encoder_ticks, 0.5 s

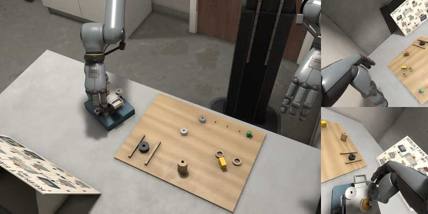R joints -14 84 -17 100 80 -25 -3, 472 -520 118, 0 -1 -100, 98 18 0, 25, tips 16 26 123, 25 67 124, 6 68 125, -13 40 63. L joints 23 8 -24 123 10 -103 17, 522 61 316, 0 0 -100, -93 36 0, 96, tips 17 13 122, 29 -106 123, 6 -107 125, -18 -107 121. Torso joints 775. Base. Camera 1204 -129 1038, -62 -16 -77, -22 98 -3
1892,3009,1859,3188,2958,1762,2018,25,16,26,123,25,67,124,6,68,125,-13,40,63,2315,2136,1769,3451,2164,876,2246,96,17,13,122,29,-106,123,6,-107,125,-18,-107,121,775,0,0,2048

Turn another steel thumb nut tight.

2004,2875,1957,3016,3240,1438,1390,22,17,24,124,25,63,125,6,63,125,-13,40,66,2314,2137,1770,3451,2165,878,2245,96,17,13,122,29,-106,123,6,-107,125,-18,-107,121,776,0,0,2048
